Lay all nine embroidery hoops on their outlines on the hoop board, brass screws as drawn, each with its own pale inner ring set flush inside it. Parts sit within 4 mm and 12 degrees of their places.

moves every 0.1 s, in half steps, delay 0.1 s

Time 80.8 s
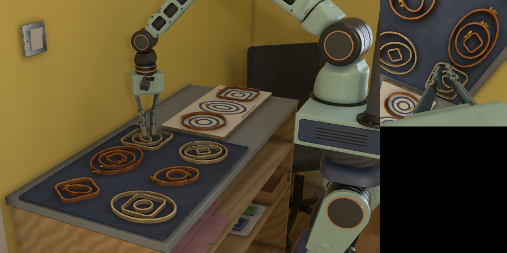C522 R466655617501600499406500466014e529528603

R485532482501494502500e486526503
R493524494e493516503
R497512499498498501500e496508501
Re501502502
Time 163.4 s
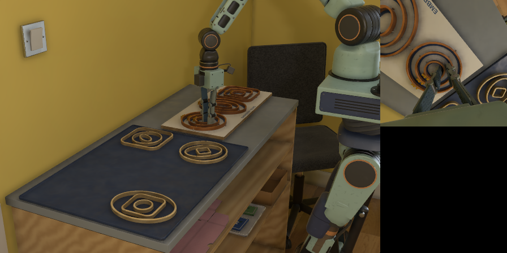C522 R517663668500600499559499419017e572525672

hold
hold
hold
hold
R500488500
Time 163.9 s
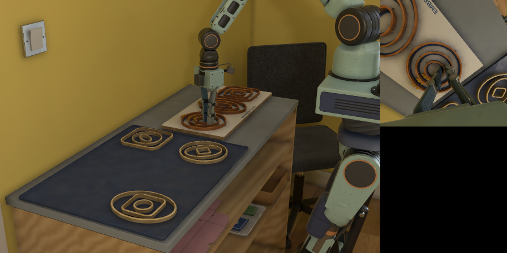C522 R517663668500600499559499419013e572525672

R499472498e516486502
R494456483
R485450461
R472460432500502500500
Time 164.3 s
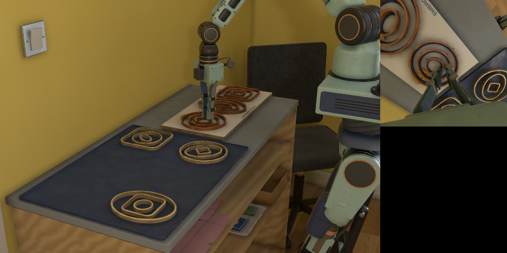C522 R515655664500600499558500419013e574520670

R463476409500504500500
R460490400
R459500398500504500500
R462510407
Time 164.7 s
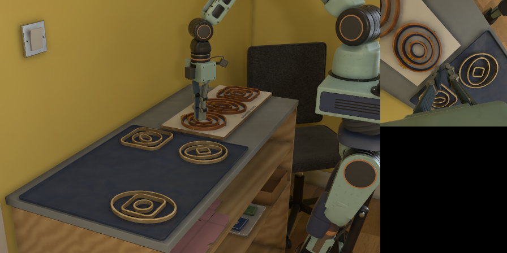C522 R507652643500600500556500417013e565518659

R469522420498502501500
R476532438498502501500e461528476
R482536460
R492532479
